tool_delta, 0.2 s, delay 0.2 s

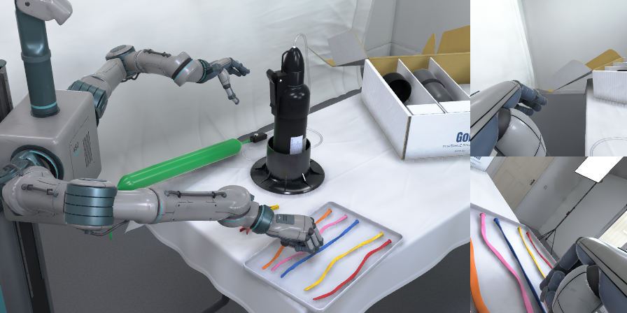R 178 983 1194, 43 90 -3, 90 -44 -7, 0, tips 22 45 80, 18 50 119, 6 36 87, -9 31 78, -20 32 71. L 21 840 1768, 63 77 14, -25 37 -90, 93, tips 15 10 122, 21 -104 119, 4 -105 123, -12 -106 119, -28 -101 99. Camera 1007, 0 52 85, 100 -1 0

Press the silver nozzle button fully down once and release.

R502497501500500500500t500500500i500500500m500500501r499500500l501500501 L500500500t500500500i500500500m500501500r500500500l500500500
